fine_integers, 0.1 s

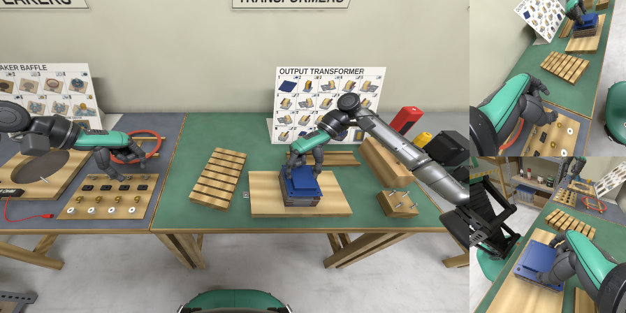R 433 -199 102, -43 0 -90, 0 100 0, 40, tips 15 8 124, 15 82 125, 6 45 63, -10 42 56, -22 42 51. L 402 264 165, -12 -12 -99, -71 70 1, 26, tips 15 -18 125, 15 -75 126, 6 -43 74, -10 -40 66, -22 -39 60. Base. Head 0 42. Camera 120 0 517, 68 0 -73, 0 -100 0
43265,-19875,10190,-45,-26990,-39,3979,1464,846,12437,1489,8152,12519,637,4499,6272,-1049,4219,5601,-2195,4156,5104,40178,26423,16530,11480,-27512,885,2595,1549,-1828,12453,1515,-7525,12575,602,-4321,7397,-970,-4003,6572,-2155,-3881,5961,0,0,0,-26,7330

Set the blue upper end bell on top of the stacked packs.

43245,-19891,9767,-48,-27000,-40,2448,1593,2375,12331,1608,6786,12394,639,4502,6264,-1069,4239,5559,-2131,4094,5125,40151,26420,16543,11481,-27514,886,2581,1540,-1846,12452,1510,-7493,12574,576,-4305,7391,-974,-3998,6567,-2136,-3876,5962,8,9,0,-34,7327
